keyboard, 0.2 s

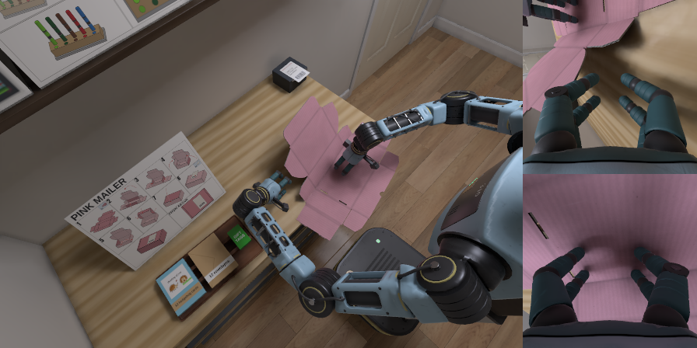R 253 954 517, -10 99 11, -72 0 -70, 65, tips 19 -41 131, 19 40 131, -19 40 131, -19 -40 131. L -1 894 409, 47 67 57, -45 74 -51, 27, tips 19 22 131, 19 -22 131, -19 -22 131, -19 22 131. Base. Camera 1774, -7 89 45, 100 8 0

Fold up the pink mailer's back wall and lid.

R> d1 r2 s1 z11 thumb -1 1 -1
